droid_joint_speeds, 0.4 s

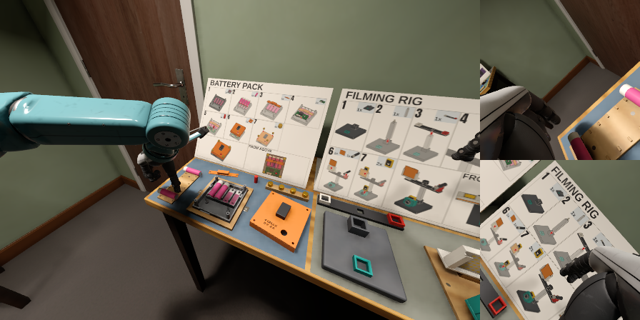R joints 96 63 -30 113 75 -109 36, 536 -353 191, 0 0 -100, 100 0 0, 96, tips 15 -12 123, 21 106 124, 4 106 125. L joints 133 45 -106 116 82 -113 141, 530 287 57, 0 0 -100, -23 -97 0, 53, tips 15 0 124, 15 -93 125, 7 -44 74. Torso joints 99. Base. Head 12 36. Camera 257 17 363, 80 16 -58, 20 -98 0

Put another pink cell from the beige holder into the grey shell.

[0.00, 0.00, 0.00, 0.00, 0.00, 0.00, 0.00, 0.00, 0.000, 0.000, 0.000, 0.000, 0.000, 0.000, 0.000, 0.000, 0.000, 0.00, -0.01, -0.01, -0.01, 0.00, 0.01, 0.01, 0.44, 0.000, 0.000, 0.000, 0.000, 0.000, 0.000, 0.000, 0.000, 0.000, 0.000, 0.000, 0.000, 0.000, 0.00, 0.00]
